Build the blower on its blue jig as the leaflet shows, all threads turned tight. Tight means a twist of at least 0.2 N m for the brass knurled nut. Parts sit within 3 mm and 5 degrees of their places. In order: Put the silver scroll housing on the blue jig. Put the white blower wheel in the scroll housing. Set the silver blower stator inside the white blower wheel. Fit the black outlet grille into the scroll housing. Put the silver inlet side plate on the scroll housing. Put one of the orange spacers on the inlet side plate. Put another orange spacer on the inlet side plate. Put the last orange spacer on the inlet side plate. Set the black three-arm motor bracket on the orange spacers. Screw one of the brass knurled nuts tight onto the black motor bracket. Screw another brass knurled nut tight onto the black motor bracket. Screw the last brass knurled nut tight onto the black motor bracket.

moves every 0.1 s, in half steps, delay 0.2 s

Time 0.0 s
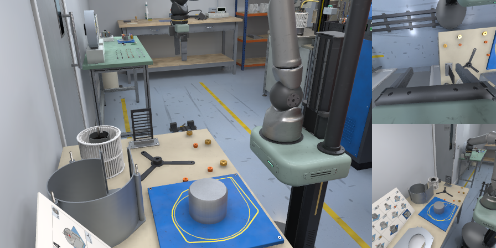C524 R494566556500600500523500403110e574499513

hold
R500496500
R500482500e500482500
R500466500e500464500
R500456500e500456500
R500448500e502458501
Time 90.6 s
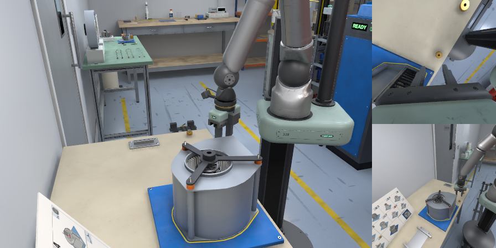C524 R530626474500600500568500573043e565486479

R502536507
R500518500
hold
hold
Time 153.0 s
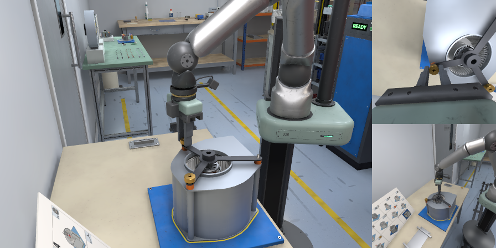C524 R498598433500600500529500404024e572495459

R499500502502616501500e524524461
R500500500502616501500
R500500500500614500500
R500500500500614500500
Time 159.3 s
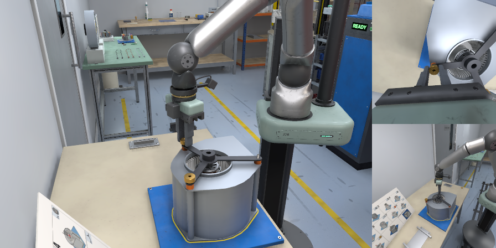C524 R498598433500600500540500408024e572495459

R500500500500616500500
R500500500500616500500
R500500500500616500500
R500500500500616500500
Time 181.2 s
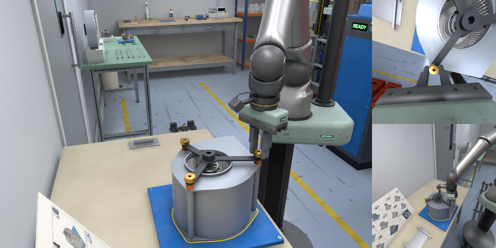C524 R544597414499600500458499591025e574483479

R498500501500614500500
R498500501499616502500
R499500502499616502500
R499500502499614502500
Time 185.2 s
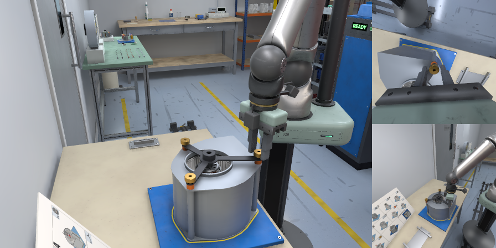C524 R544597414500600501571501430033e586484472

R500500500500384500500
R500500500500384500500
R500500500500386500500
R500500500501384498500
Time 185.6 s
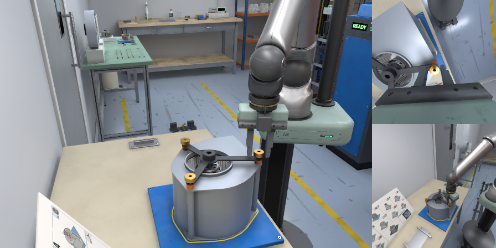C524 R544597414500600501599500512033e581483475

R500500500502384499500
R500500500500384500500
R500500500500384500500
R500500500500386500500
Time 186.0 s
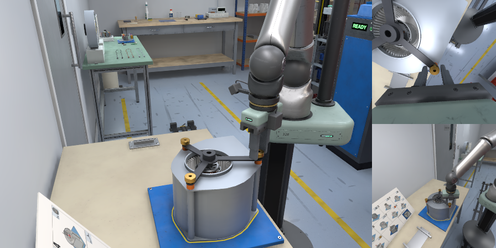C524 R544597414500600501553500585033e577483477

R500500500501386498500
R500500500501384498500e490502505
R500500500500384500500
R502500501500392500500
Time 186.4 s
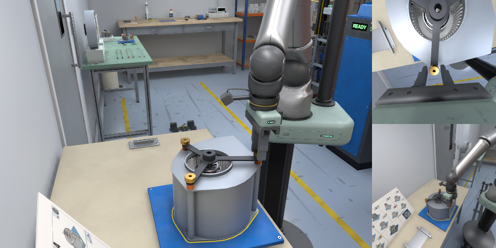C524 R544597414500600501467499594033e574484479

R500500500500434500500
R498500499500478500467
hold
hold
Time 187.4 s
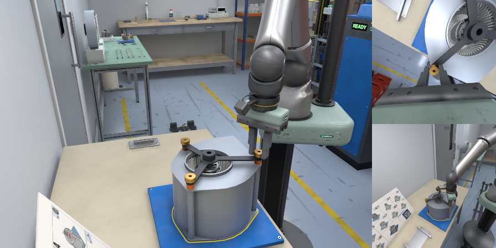C524 R544597414500600501428499569024e573484479

R500500500499616502500
R500500500500616500500
R501500498500616500500
R501500498499616502500
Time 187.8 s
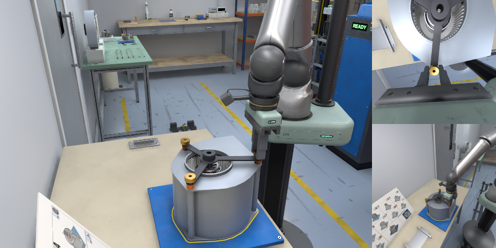C524 R544597414500600501508499600023e576484478

R501500498499616502500
R501500498499616502500
R499500496499616502500
R499500496499616502500
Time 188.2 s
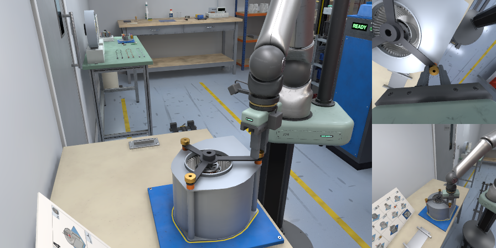C524 R544597414500600501583499556023e580484476

R499500498499616502500
R499500498499616502500
R497500497499616504500
R497500497499616504500
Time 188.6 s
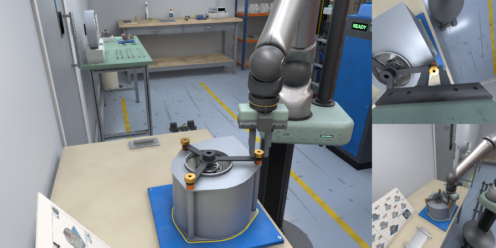C524 R544597414501600501595500470023e584484473

R497500497499616502500
R496500499499616502500
R496500499499616502500
R498500501499618502500e530506482
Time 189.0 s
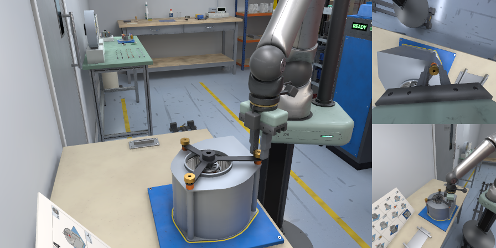C524 R544597414500600501537500407023e588485471

R498500501501616502500
R498500501501616502500
R498500501499616502500
R498500501499616502500
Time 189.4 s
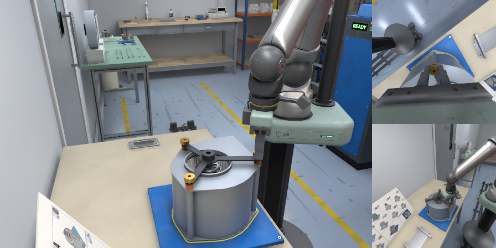C524 R544597413500600501450501413023e594486467

R499500502501616502500
R499500502501616502500
R499500502499608502500
R499500502499566502500
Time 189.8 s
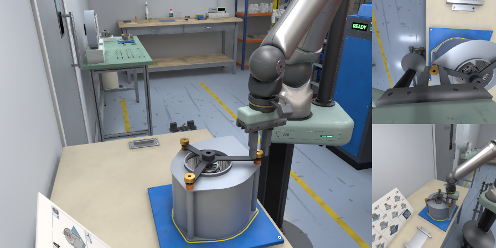C524 R544597413500600501401500486023e601489463

R499500502501522502510
hold
hold
hold
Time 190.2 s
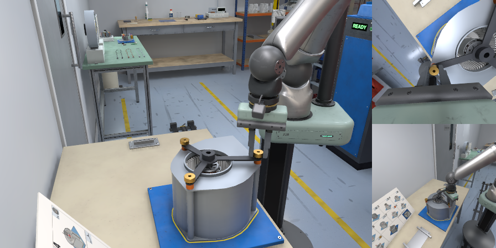C524 R544597414500600501404500527034e604490461

R502500501500490500500
R502500501501450498500
R500502500501406498500
R498500499500388500500
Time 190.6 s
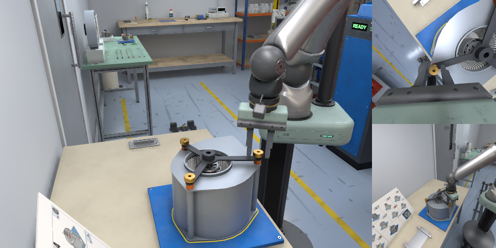C524 R544597414499600501402499518033e602489462

R500500500500384500500
R500500500501384498500
R498500499501384498500
R500500500500384500500
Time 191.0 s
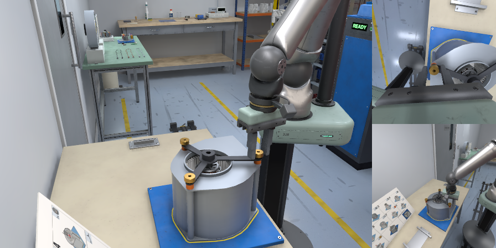C524 R544598414500600501422500437033e595486467

R502500501500384500500
R500500500501386498500
R498500499501386498500
R500498500500384500500
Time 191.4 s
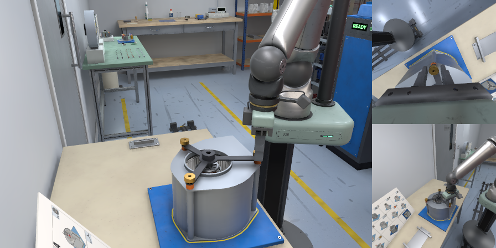C524 R544598414500600501500501400033e589485470

R500498500500384500500
R500500500502384501500
R500502500502384499500
R502500501501386498500
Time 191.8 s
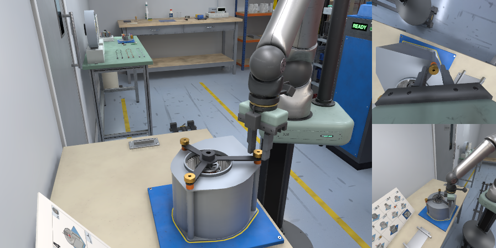C524 R544597414499600501578501438033e584484473

R500500500500384500500
R500500500500384500500
R500500500501384498500
R500500500501384498500
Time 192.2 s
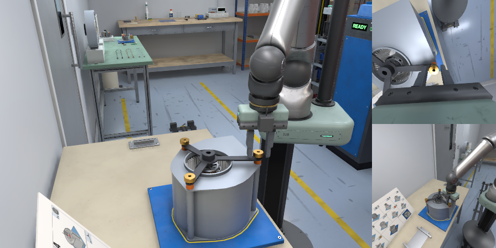C524 R544598414499600501597501522033e580484475

R500500500500384500500
R500500500500384500500
R500500500500386500500
R500500500500386500500
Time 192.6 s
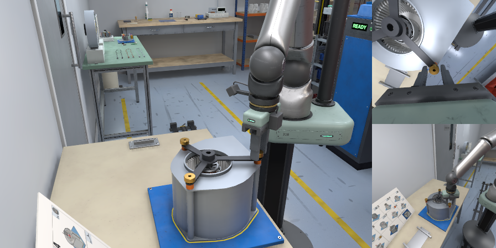C524 R544598414500600500543500590033e576484477

R500500500502384501500
R500500500502384499500e488502505
R500500500501392498500
R500500500500434500500
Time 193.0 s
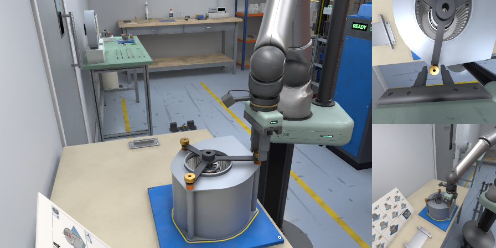C524 R544598414499600501457499590033e573484479

R500500500500478500467
hold
hold
hold
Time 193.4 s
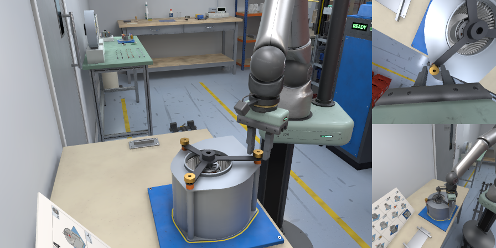C524 R544598414499600501424499565025e572484480

hold
hold
R500500500500550500500
R500500500498600499500
R500500500498616501500
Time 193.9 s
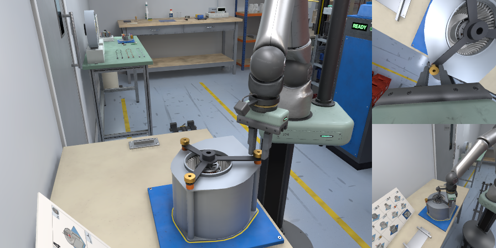C524 R544598414499600501428499570025e572484479

R500500500499616502500
R500500500500616500500
R500500500500614500500
R501500498500616500500
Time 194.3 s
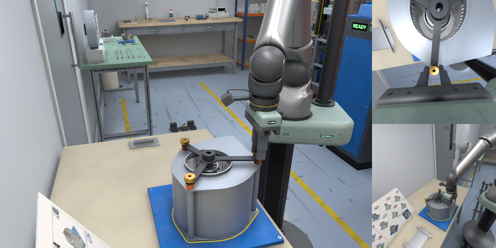C524 R544598414500600501509499600025e576484478

R501500498499616502500
R501500498499616502500
R501500498499616502500
R501500498498616501500
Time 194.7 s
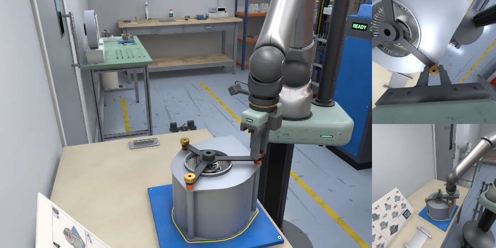C524 R544598414500600501583500556025e580484475

R501500498498616501500
R501500498499616502500
R500500500499616502500
R498500499499616502500
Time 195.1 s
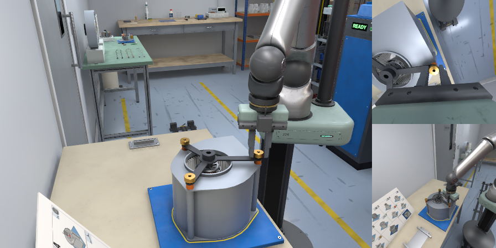C524 R544598414500600501595500470025e584484473

R498500499499616502500
R498500499499616502500e527504485
R498500499499616502500
R498500499499614502500
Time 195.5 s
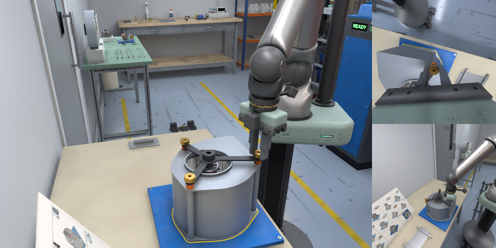C524 R544598414500600501536501407025e589485470

R498500499499616502500
R498500499499616502500
R500500500499616502500
R500500500499616502500
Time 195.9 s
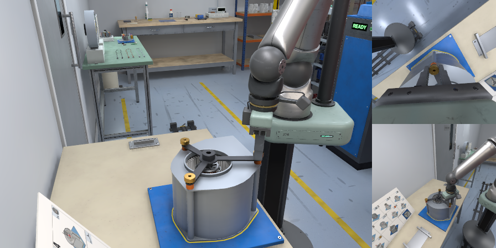C524 R544598414500600501450501414025e594486467

R500500500499616502500
R500500500499616502500
R500500500499608502500
R500500500499566502500
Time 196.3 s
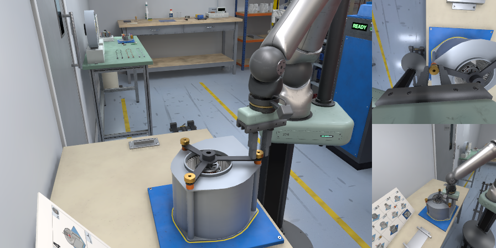C524 R544598414500600501401500486025e600489463

R500500500499522502510
R500500500499502502508
hold
R500500500500500500500
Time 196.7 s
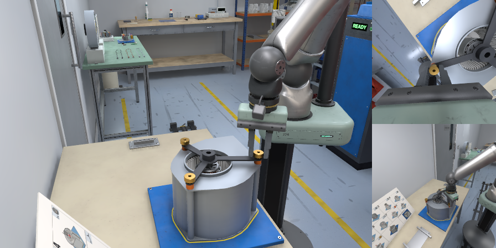C524 R544598414500600500404500526035e603490461

R498500499500492500500
R498500501500450500500
R499500502502406499500
R500500500502388499500
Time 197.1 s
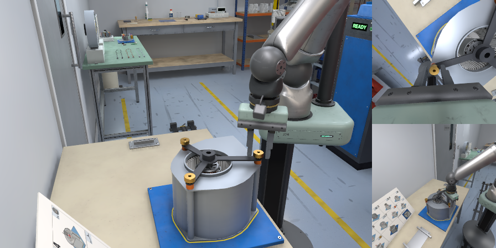C524 R544598414499600500402499518033e601489462

R501500498500384500500
R500500500500384500500
R500500500501384498500
R500500500501384498500
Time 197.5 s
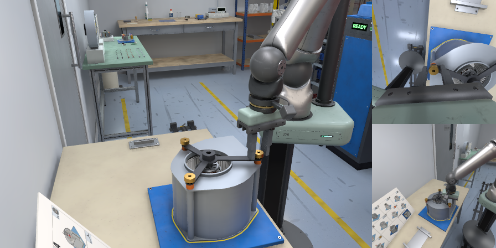C524 R544598414499600501422500437033e595486467

R500498500501386498500
R502500501501386498500
R500500500501384498500
R500500500500384500500
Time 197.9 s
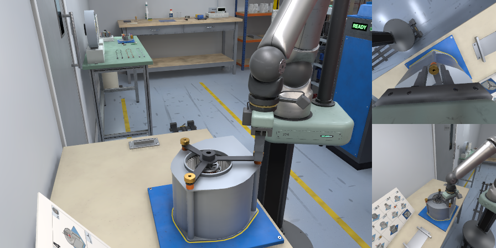C524 R544598414500600501500501400033e589485470

R500500500500384500500
R500500500500384500500
R500500500501386498500
R500500500502384499500
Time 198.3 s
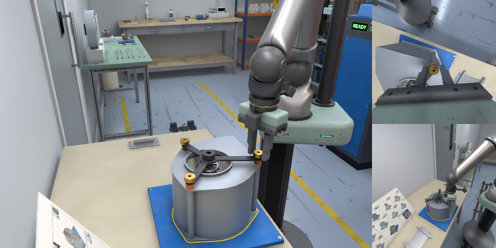C524 R544598414499600500578501438033e584484473

R500500500502384501500
R500500500500384500500
R500500500501386498500
R500500500501384498500
